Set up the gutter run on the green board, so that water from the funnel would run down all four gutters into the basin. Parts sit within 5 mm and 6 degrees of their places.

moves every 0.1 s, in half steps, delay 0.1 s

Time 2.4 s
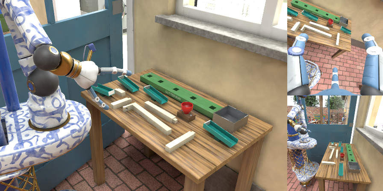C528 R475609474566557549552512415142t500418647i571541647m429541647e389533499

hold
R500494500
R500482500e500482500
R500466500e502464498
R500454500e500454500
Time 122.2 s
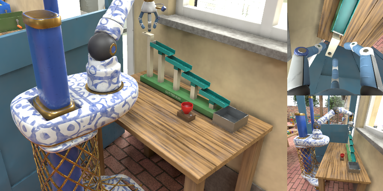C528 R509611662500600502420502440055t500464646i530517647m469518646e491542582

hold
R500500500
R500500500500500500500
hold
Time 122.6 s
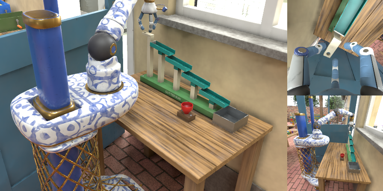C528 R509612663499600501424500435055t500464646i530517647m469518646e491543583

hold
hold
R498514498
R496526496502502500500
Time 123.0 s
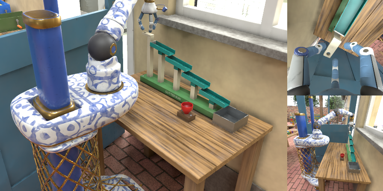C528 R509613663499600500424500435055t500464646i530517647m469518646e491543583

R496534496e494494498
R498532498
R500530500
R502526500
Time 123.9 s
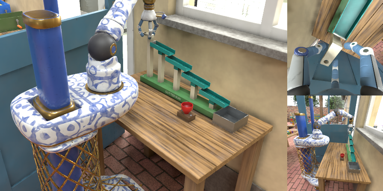C528 R508622662499600501423500436055t500464646i530517647m469518646e491544583

Rt500505500i495497500m504497500
Rt500505500i495497500m504498500
Rt500504500i495497500m504498500
Rt500504500i495497500m504498500
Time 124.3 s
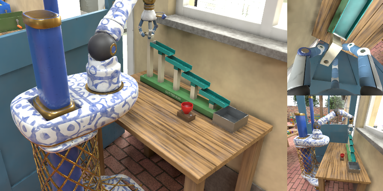C528 R508622662499600501423500436040t500472647i523514647m475515647e491544583

Rt500499500i499500499m504498500
Rt500499500m504497500
Rm504497500
Ri501500500m504497500
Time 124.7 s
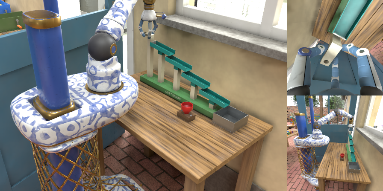C528 R508622662499600501423500436037t500470647i522513646m479513647e491544583

Rt500501499i500499500m501499499
Rt500514495i485491493m515491492
Rt500527488i470483482m529483481
Rt500534481i465478472m535478471
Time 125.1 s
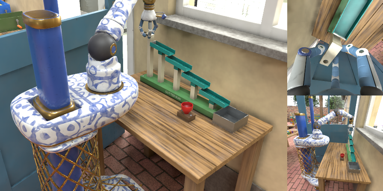C528 R508622662499600501423500436023t500473646i511511642m490511643e491544583

R500492498t500534480i477480480m524479478
R500478498t500537479i483479484m517478483
R498468500t500534481i484478484m516477483
R498466500
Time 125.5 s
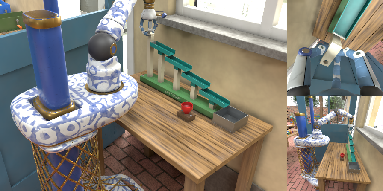C528 R508618662499600501423500436018t500473646i506510641m495510641e491543583

R500466500
R500468498t500535480i485477484m515476483
R498472502
R496480504i487476485m514475484
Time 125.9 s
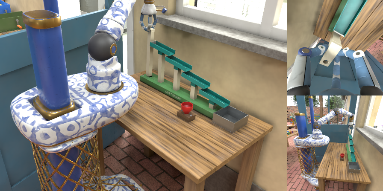C528 R508612662499600501423500436017t500473646i506510641m495510641e490542582

R494490508
R492496510i488476485m513475484
R492498510
Rt500536479i489475486m511474485
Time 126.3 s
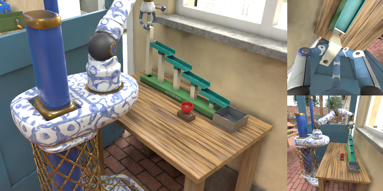C528 R507611664499600501423500436017t500472646i506510641m495509641e489543584

hold
Ri491475487m510474486
hold
Rt500537478i492475487m509474486
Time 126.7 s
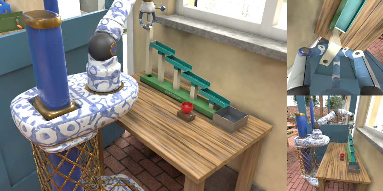C528 R507611664499600501423500436017t500472646i506509641m495509642e489544584

Ri493475488m508474486
hold
Ri494474488m507474487
R500498500500510498500
R500498502500526498500
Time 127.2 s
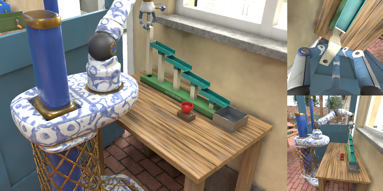C528 R507611664500600501422500438017t500471646i506508641m494508642e489543584

R502498506500548500500
R504498510500570500500
R506500510500582500500
R508498510500586500500
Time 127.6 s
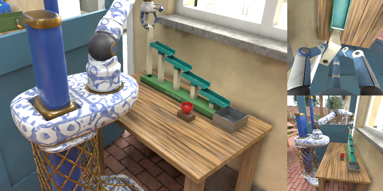C528 R507611666500600501404500471017t500471646i506508641m494508642e488545586

R508498508500586500500t500538477i495475489
R510498508498586498500
R512498506498588498500
R512500504500588500500
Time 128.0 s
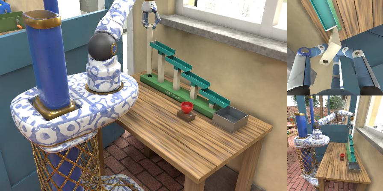C528 R509611668500600500408500539017t500471646i507508641m494508642e486550590

R514500503500588500500
R514500501500586500500
R514498501500586500500
R514498499500588500500
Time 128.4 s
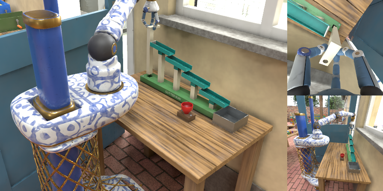C528 R512611668499600500449500586017t500471646i507508641m494508642e487553591

R512498494500588500500t500539476m506474488
R512498490500588500500
R513498486500588500500
R515498485500586500500
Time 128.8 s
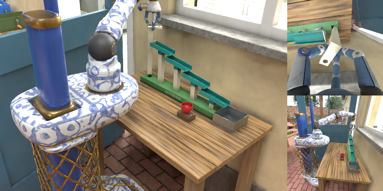C528 R515611667499600500510500600017t500471646i507508641m494508642e487552590

R513498484500586500500
R509498482502586500500
R507498484500576500500i496475490
R504496488500560500500
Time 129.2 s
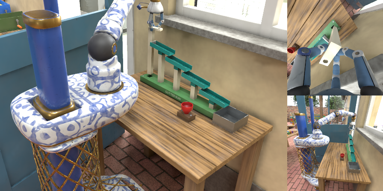C528 R517611664498600501559500581017t500471646i507508641m494508642e486548588

R502498494500540500500
R500498496
R500498498500504500500
hold
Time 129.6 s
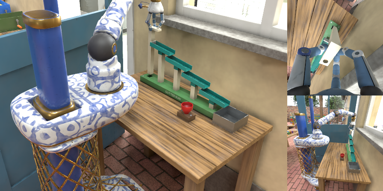C528 R517611663499600501577500564017t500471646i507508642m494508642e485546587

hold
hold
hold
hold
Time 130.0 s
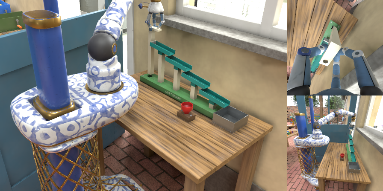C528 R517611663499600501577500564017t500471646i507508642m494508642e485546587

hold
hold
hold
hold
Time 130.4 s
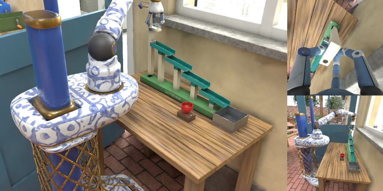C528 R517611663499600501577500564017t500471646i507508642m494508642e485546587

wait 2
R498500498
R496504496500502500500
R496504494
R496504494
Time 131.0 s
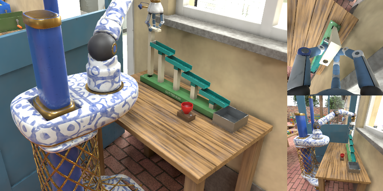C528 R517612663499600501577500564017t500471646i507508642m494508642e485546587

R496502494
R496504494
R498508496
R498512498
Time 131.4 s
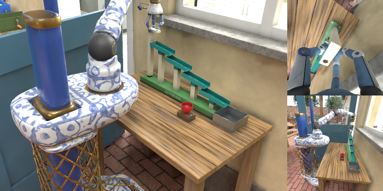C528 R516613661499600501577500564017t500471646i507508642m494508642e484544586

R498514500
R500514500
hold
hold
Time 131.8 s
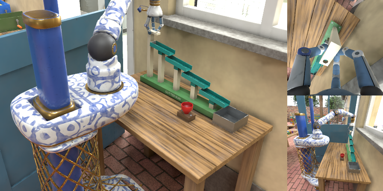C528 R516616661499600501577500564017t500471646i507508642m494508642e484544586

hold
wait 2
R498506498
R498512496
R498516496
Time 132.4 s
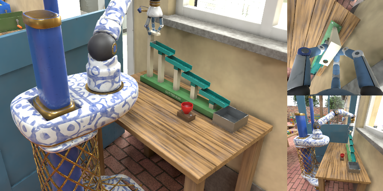C528 R516618661499600501577500564017t500471646i507508642m494508642e484544586

R498516496
R498518498
R500518498t500531484i495482492m506481491
R500512500t500511496i498495498m503495498
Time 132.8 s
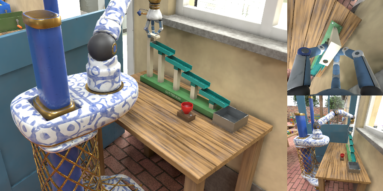C528 R516622661499600501577500564017t500471646i507508642m494508642e484544587

Rt500499500i501500500m499500500
Rt500499500i501501500m499500500
Rt500499500i502501500m498500500
Rt500499500i502501500m498500500
Rt500495500i508503501m492503501
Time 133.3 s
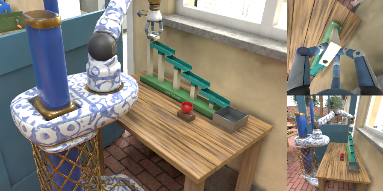C528 R516622661499600501577500564022t500468647i509510642m493510642e484544587

Rt500490500i518507503m478509503
Rt500492500i518507504m478508504
Rt500498500i513505503m485505503
Rt500503500i507502502
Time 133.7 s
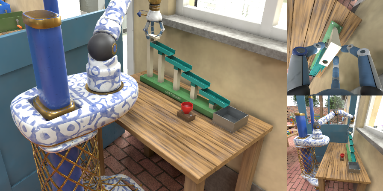C528 R516622661499600501577500564052t500459647i525516645m473517646e484544587

Rt500504500
Rt500504500
Rt500503500i501500500
hold
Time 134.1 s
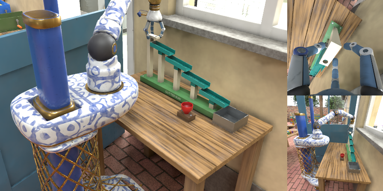C528 R516622661499600501577500564054t500463647i529517647m470518647e484544587

hold
hold
hold
hold
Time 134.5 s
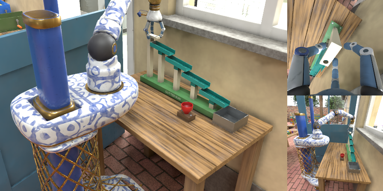C528 R516622661499600501577500564053t500465647i530517647m470518647e484544587

R500480498
R498462496
R500452492
R505454484500500498500t500498500i503502500m497501500
